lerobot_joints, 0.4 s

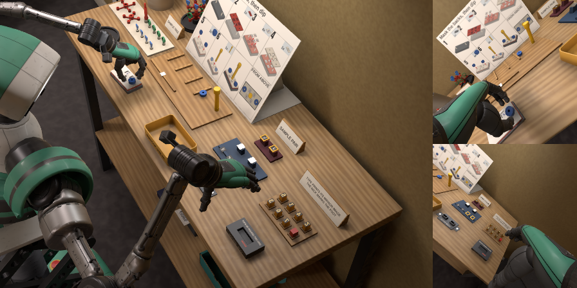R joints -49 77 107 112 95 -99 10, 365 -471 261, 0 0 -100, 100 0 0, 96, tips 15 -12 123, 21 106 124, 4 106 125, -13 107 122, -28 104 102. L joints 133 66 -120 124 71 -57 51, 512 195 56, -1 1 -100, -98 22 1, 32, tips 15 -23 124, 23 -70 126, 6 -71 126, -9 -40 66, -21 -39 59. Torso joints 179. Base. Camera -129 -1064 1292, 41 52 -75, 79 -61 1
{"right_j1.pos": -48.6, "right_j2.pos": 77.2, "right_j3.pos": 107.3, "right_j4.pos": 111.8, "right_j5.pos": 95.3, "right_j6.pos": -98.7, "right_j7.pos": 9.7, "right_grip.pos": 100, "right_thumb_x.pos": 14.9, "right_thumb_y.pos": -12.0, "right_thumb_z.pos": 123.1, "right_index_x.pos": 21.1, "right_index_y.pos": 105.6, "right_index_z.pos": 124.2, "right_middle_x.pos": 3.9, "right_middle_y.pos": 106.3, "right_middle_z.pos": 125.3, "right_ring_x.pos": -12.5, "right_ring_y.pos": 106.7, "right_ring_z.pos": 121.6, "right_little_x.pos": -28.2, "right_little_y.pos": 104.4, "right_little_z.pos": 102.2, "left_j1.pos": 132.8, "left_j2.pos": 65.7, "left_j3.pos": -119.7, "left_j4.pos": 123.6, "left_j5.pos": 71.4, "left_j6.pos": -56.9, "left_j7.pos": 51.4, "left_grip.pos": 34, "left_thumb_x.pos": 14.9, "left_thumb_y.pos": -23.2, "left_thumb_z.pos": 123.8, "left_index_x.pos": 23.4, "left_index_y.pos": -70.4, "left_index_z.pos": 125.5, "left_middle_x.pos": 6.1, "left_middle_y.pos": -70.7, "left_middle_z.pos": 125.7, "left_ring_x.pos": -9.5, "left_ring_y.pos": -40.0, "left_ring_z.pos": 66.0, "left_little_x.pos": -21.3, "left_little_y.pos": -39.5, "left_little_z.pos": 59.3, "t1.pos": 179.3, "forward.pos": 0.0, "left.pos": 0.0, "turn_left.pos": 0.0}

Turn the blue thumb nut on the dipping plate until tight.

{"right_j1.pos": -48.4, "right_j2.pos": 77.5, "right_j3.pos": 107.5, "right_j4.pos": 111.7, "right_j5.pos": 95.3, "right_j6.pos": -98.9, "right_j7.pos": 9.8, "right_grip.pos": 100, "right_thumb_x.pos": 14.9, "right_thumb_y.pos": -12.0, "right_thumb_z.pos": 123.1, "right_index_x.pos": 21.1, "right_index_y.pos": 105.6, "right_index_z.pos": 124.3, "right_middle_x.pos": 3.9, "right_middle_y.pos": 106.3, "right_middle_z.pos": 125.3, "right_ring_x.pos": -12.6, "right_ring_y.pos": 106.7, "right_ring_z.pos": 121.6, "right_little_x.pos": -28.2, "right_little_y.pos": 104.3, "right_little_z.pos": 102.2, "left_j1.pos": 130.5, "left_j2.pos": 48.9, "left_j3.pos": -116.7, "left_j4.pos": 120.5, "left_j5.pos": 67.6, "left_j6.pos": -87.1, "left_j7.pos": 107.3, "left_grip.pos": 34, "left_thumb_x.pos": 15.0, "left_thumb_y.pos": -23.3, "left_thumb_z.pos": 123.8, "left_index_x.pos": 23.4, "left_index_y.pos": -70.3, "left_index_z.pos": 125.5, "left_middle_x.pos": 6.1, "left_middle_y.pos": -70.6, "left_middle_z.pos": 125.7, "left_ring_x.pos": -9.5, "left_ring_y.pos": -40.0, "left_ring_z.pos": 66.1, "left_little_x.pos": -21.2, "left_little_y.pos": -39.4, "left_little_z.pos": 59.3, "t1.pos": 178.1, "forward.pos": 0.0, "left.pos": 0.0, "turn_left.pos": 0.0}
